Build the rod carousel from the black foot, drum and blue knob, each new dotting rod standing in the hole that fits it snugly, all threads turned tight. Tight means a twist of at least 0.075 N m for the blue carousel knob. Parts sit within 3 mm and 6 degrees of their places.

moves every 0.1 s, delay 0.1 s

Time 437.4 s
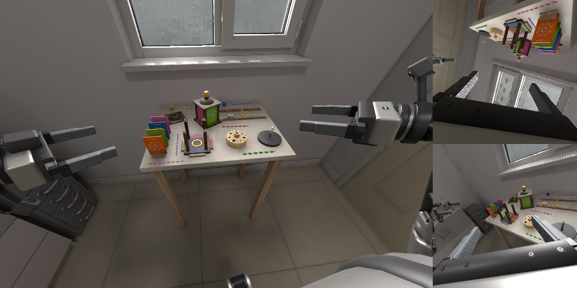C543 R555545324424529559564512576110e599591254 L438553313562525574423502563110e414596228

hold
Le492496494
Le479490485
Le471484479
Le470481479
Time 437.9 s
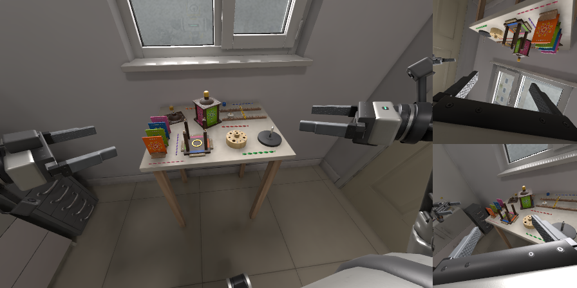C543 R555545324424529559564512576110e599591254 L438553313562525575423502563110e406592222

Le471478480
Le472476481
Le473474482
Le474472484
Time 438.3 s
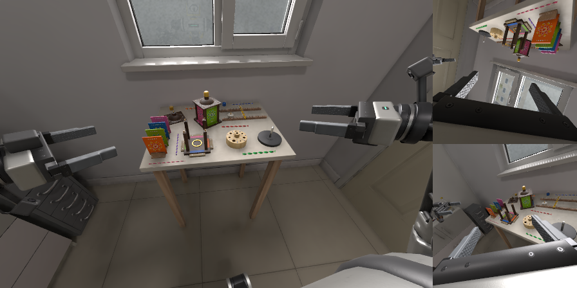C543 R555545324424529559564512576110e599591254 L438553313562525575423502563110e394582214

Le476470485
Le478468487
Le482471490
hold
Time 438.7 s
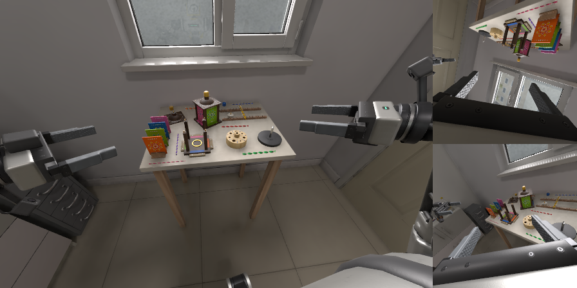C543 R555545324424529559564512576110e599591254 L438553313562525575423502563110e385569209

hold
hold
B500500498
B500500491
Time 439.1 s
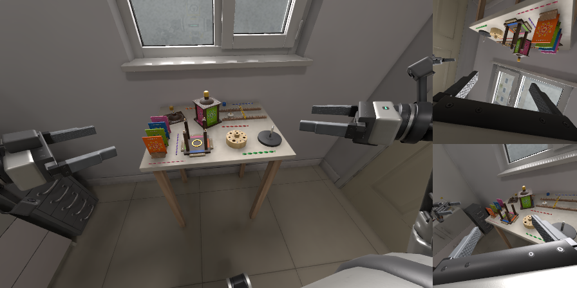C543 R555545324424529559564512576110e599591254 L438553313562525575423502563110e384568209

B500500479
B500500466
R501500500 L501500501 B500500455
B500500445
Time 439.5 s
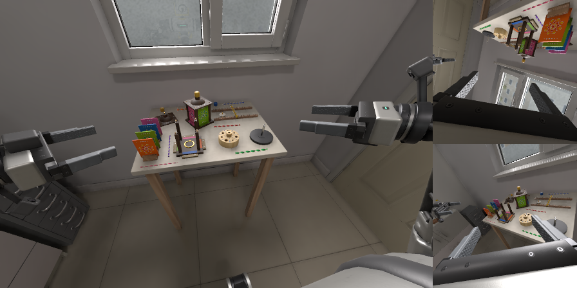C543 R555545324424529559564512576110e599591254 L438553313562525574423502563110e384568209

R501500500 B500500437
B500500430
L501500500 B500500425
R500500499 B500500422
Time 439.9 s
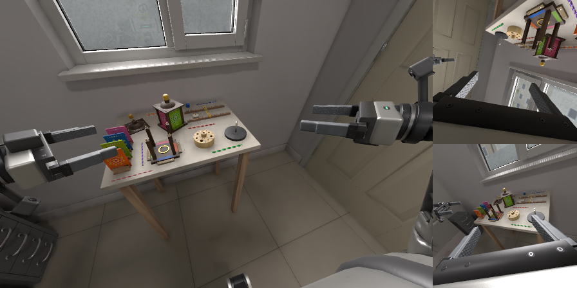C543 R556545324424529559564512576110e599591254 L438553313562525574423502563110e384568209

B500500422
B500500423
B500500427
B500500433
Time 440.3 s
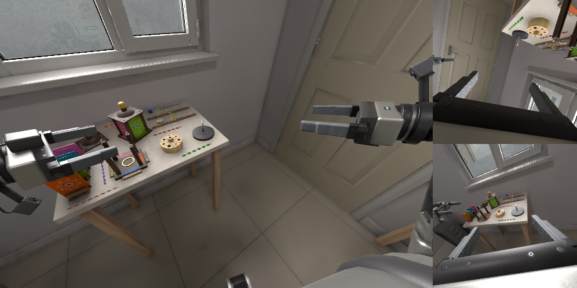C543 R556545323424529559564512576110e599591254 L438553313562525574423502563110e384568209

B500500441
B500500449
L499500499 B500500460
R499500501 B500500472
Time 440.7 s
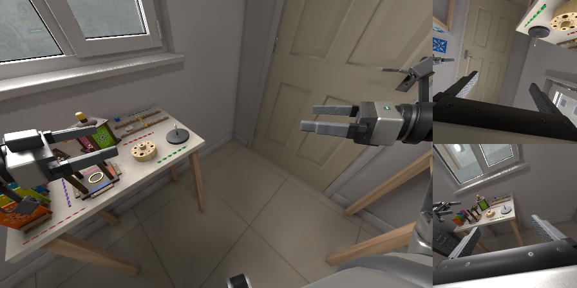C543 R556545323424529559564512576110e599591254 L438553313562525575423502563110e384568209

B500500485
R499500501 L499500500 B502500495
B509500500
B520500501
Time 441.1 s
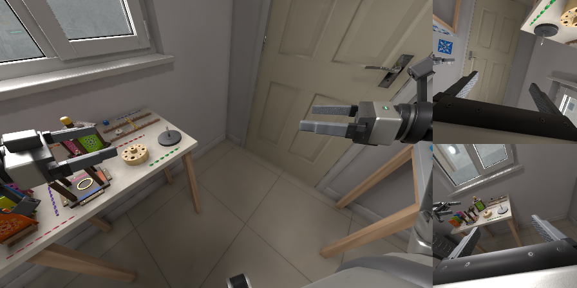C542 R555545324424528559564512576110e599591254 L438553313562525575423502563110e384568209

B531500500
B541500499
B550500499
B557500500
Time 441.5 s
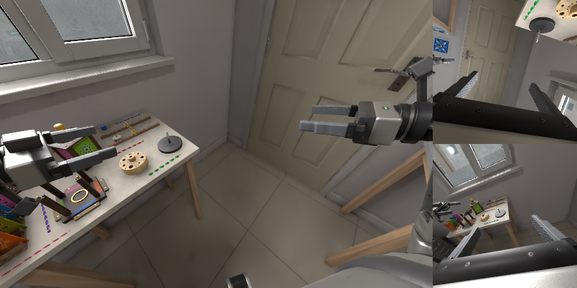C542 R555545324424528559564512576110e599591254 L438553313562525575423502563110e384568209

B563500500
B566500500
L500500500 B568500500
B567500500
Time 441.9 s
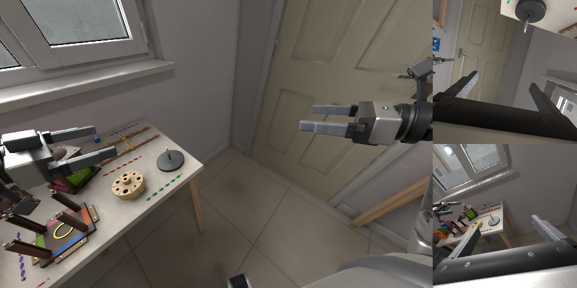C543 R555545324424529559564512576110e599590254 L438553313562525575423502563110e384568209

B565500500
B561500500
B556500500
B549500500
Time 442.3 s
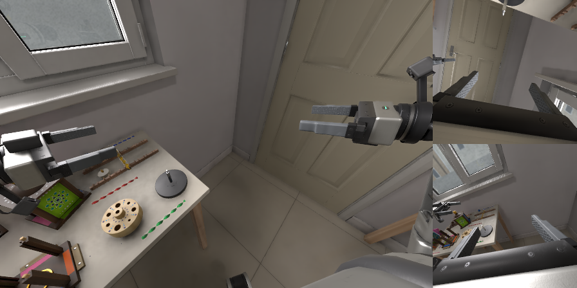C543 R555545324424529559564513576110e599590254 L438553313562525574423502563110e384568208

B540500500
B530500499
B519500499
B508500500
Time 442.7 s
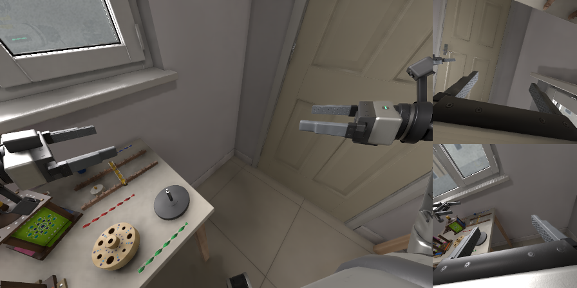C543 R555545324424529559564513576110e599590253 L438553313562525574423502564110e384568208

B501500506
B499500517
B500500530
R499500501 L499501500 B501500542
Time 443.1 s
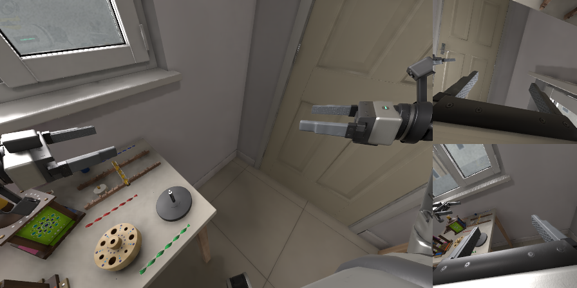C543 R555545324424529559564512576110e599590254 L438553313562525575423502563110e384568209

B501500552
R499500500 L499500499 B500500561
B500500569
B500500574
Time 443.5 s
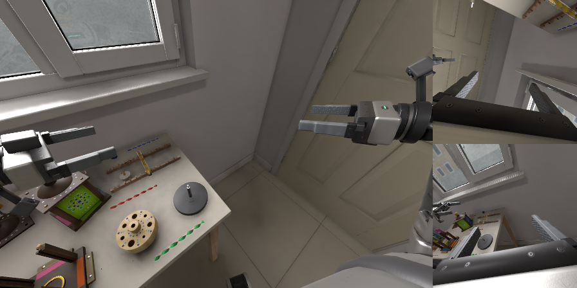C543 R555545324424529559564512576110e599590254 L438553313562525575423502563110e384568208

R499500500 B500500577
B500500578
B500500576
B500500571
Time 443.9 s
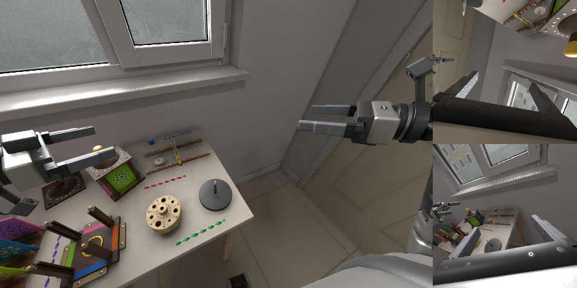C543 R555545324424529559564512576110e599590254 L438553313562525575423502563110e385568208

B500500565
R501500500 B500500558
B500500548
B500500536
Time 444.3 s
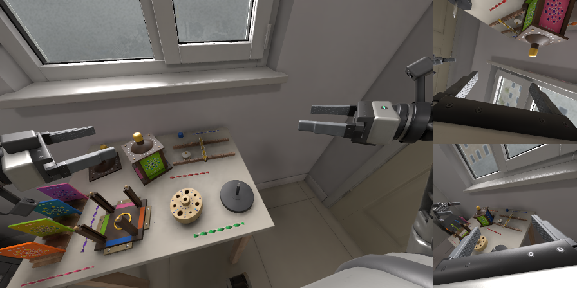C543 R555545324424529559564512576110e599590254 L438553313562525575423502563110e385568208

R501500499 L501500501 B500500524
B500500511
R501500500
R501500500
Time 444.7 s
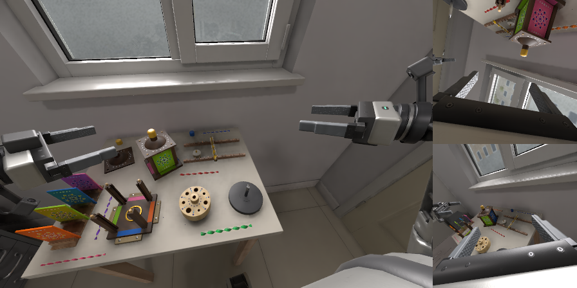C543 R555545324424529559564512576110e599591254 L438553313562525575423502563110e384568208

hold
hold
L512505506497502502460
L524510513493504504460
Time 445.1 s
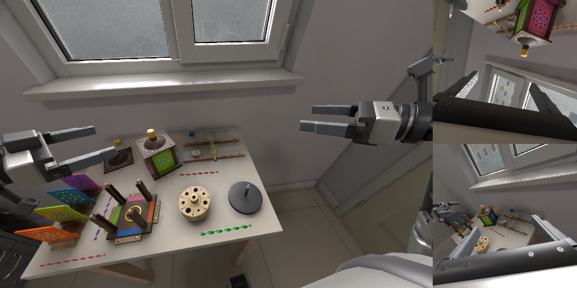C543 R555545324424529559564512576110e599591254 L440554314563527573423503564098e384568211

L534514519491506506460e501504547
L541517520489507507480e510511557
L545520517488506508500e516511558
L545523512488505509500
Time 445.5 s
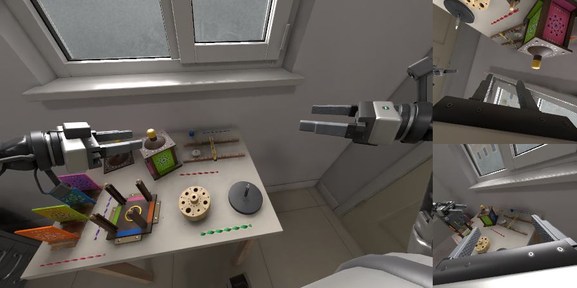C543 R555545324424529559564512576110e599590254 L456561322565544562429506570050e387570233

L544526502489504510500
L542528492490503511500
L540530482491502511500
L535530477492500511500
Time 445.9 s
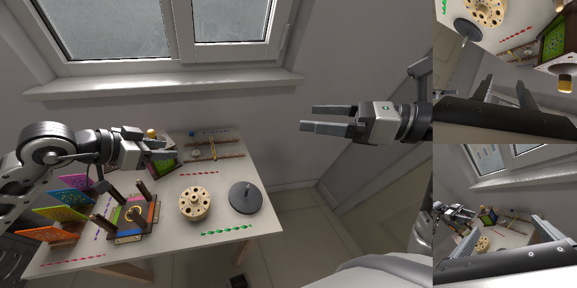C543 R555545324424529559564512576110e599591254 L474573319560562551432506573050e395574248

L521520483495500507500
L507507493498500503500
hold
hold
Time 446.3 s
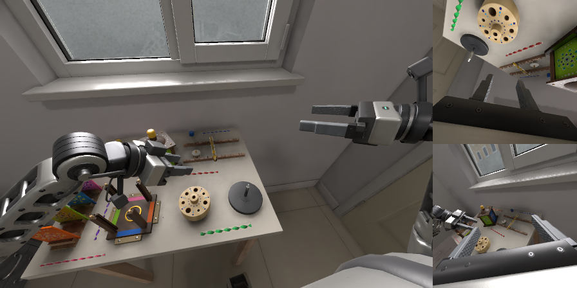C543 R555545324424529559564512576110e599591254 L480579315555568548431504572050e399575251

L503508497498500503500
L506516492495499506500
L509523488493498508500
L510526487493498509500
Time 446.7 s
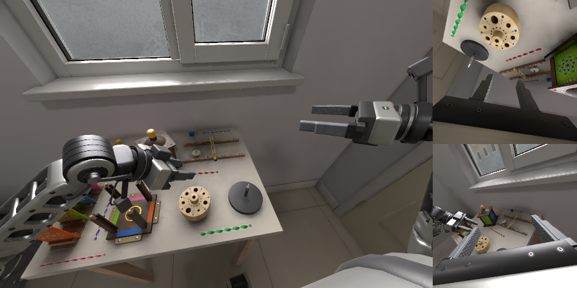C543 R555545324424529559564512576110e599591254 L482584312549575545430503571050e401577253

L511526487493498510500
L510525487493498510500
L508520489494498508500
L505515492496499506500
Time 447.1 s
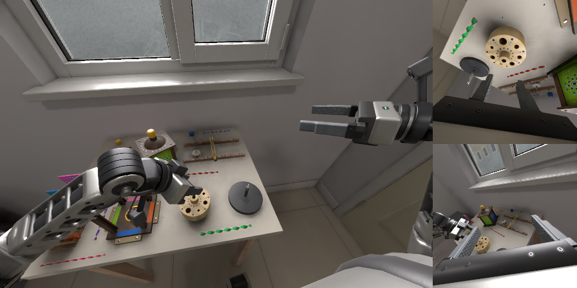C543 R555545324424529559564512576110e599591254 L486595307537585538427501569050e407579257

L503508496
L501503499499500501500
hold
hold
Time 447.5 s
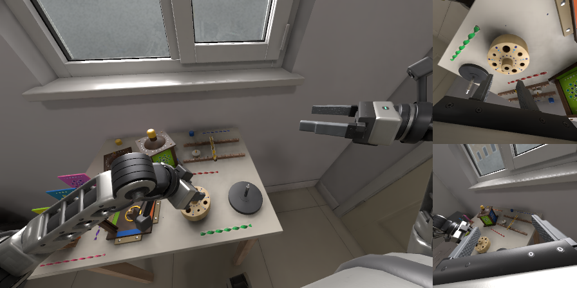C543 R555545324424529559564512576110e599590254 L487597306534587537427500568050e409579258

L500504500
L500510499
L500514499
L500515500
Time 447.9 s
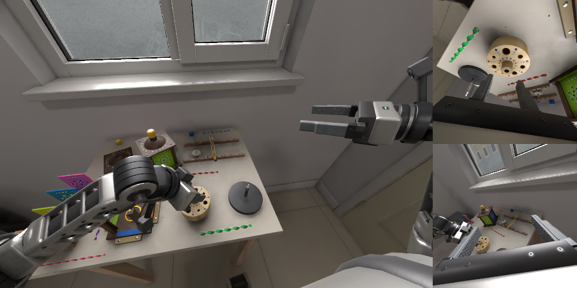C543 R555545324424529559564512576110e599591254 L487600305534587537427500568050e408581256

L499514500
L499513500
L500510500
L500507500
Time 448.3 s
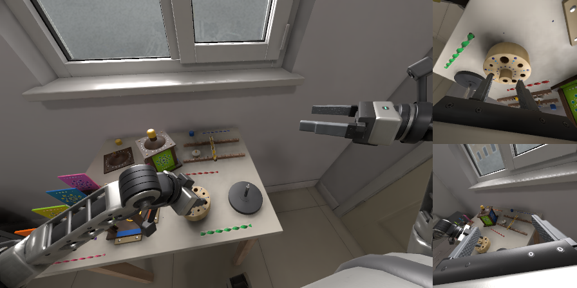C543 R555545324424529559564512576110e599591254 L487606306534587537427500568050e408582254

hold
L500501500
hold
L500500500500500500460
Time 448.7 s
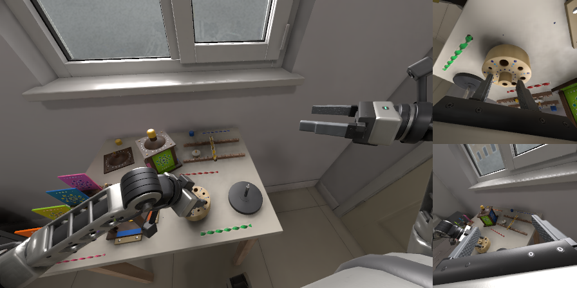C543 R555545324424529559564512576110e599591254 L487607306534587537427500568050e408582253

L500500500500500500460
L500500500500500500468
hold
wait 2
L501491500
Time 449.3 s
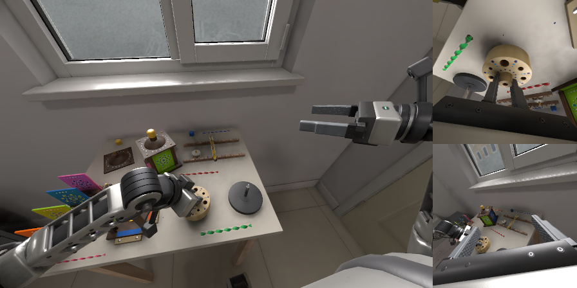C543 R555545324424529559564512576110e599591254 L487607306534587537427500568024e408582253

L501482500500502499500
L503474501500505497500
L503471500500508496500
L505467500499512495500
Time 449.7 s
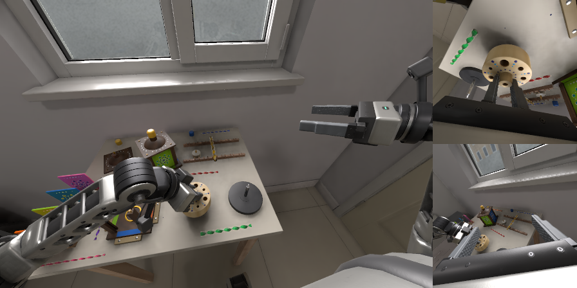C543 R555545324424529559564512576110e599591254 L488597306539585534432502573024e407579257

L506467500499515493500
L507467501499517492500
L507468500500518492500
L508470500500518493500
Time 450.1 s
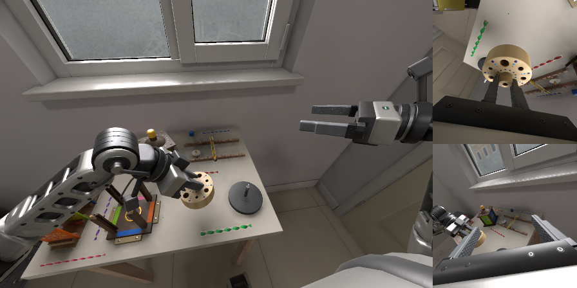C543 R555545324424529559564512576110e599591254 L491583306555581521452510587024e406574262

L509474500500518495500
L510480501501518497500
L512484502502519499500
L513489502503519502500
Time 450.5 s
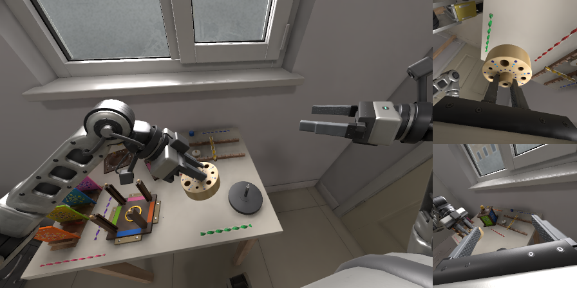C543 R555545324424529559564512576110e599591254 L495574306563578506478510597024e409569269

L514493502503519503500
L514494502503519503500e521491519
L514494503503519504500
L514494503504519504500
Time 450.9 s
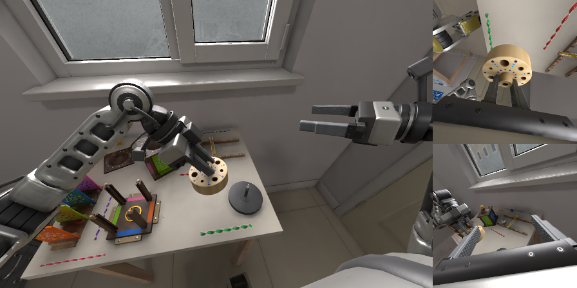C543 R555545324424529559564512576110e599590254 L501571307558581492506506600024e418564277

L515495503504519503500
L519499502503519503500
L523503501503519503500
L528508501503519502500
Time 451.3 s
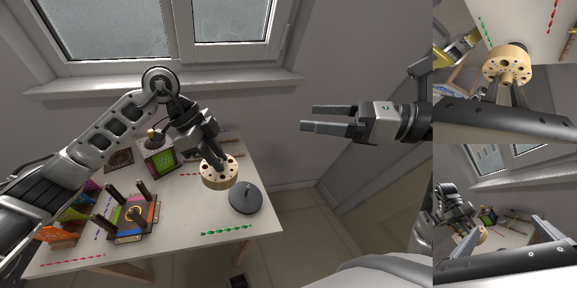C543 R555545324424529559564512576110e599590254 L509571308550584480534502594024e428558284

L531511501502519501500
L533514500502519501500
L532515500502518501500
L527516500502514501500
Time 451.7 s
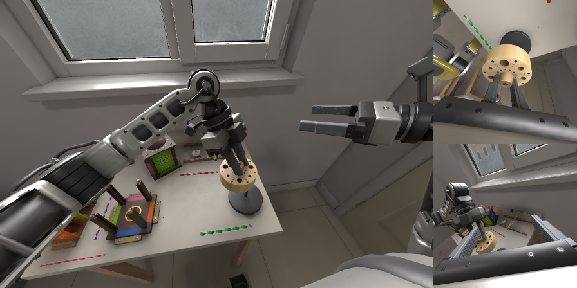C543 R555545324424529559564512576110e599590254 L523577308541586469559500581021e443555288

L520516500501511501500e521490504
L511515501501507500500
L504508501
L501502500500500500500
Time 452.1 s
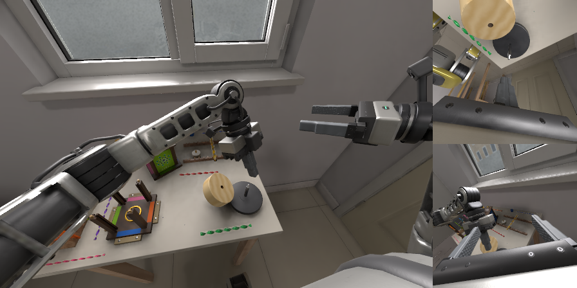C543 R555545324424529559564512576110e599590254 L528582308537586466568500573000e449553289

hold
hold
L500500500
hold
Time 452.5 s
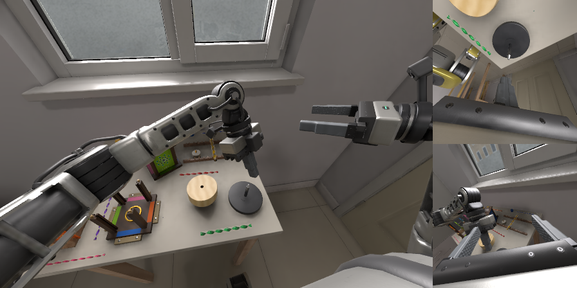C543 R555545324424529559564512576110e599590254 L528582308537586466568500574000e450553289

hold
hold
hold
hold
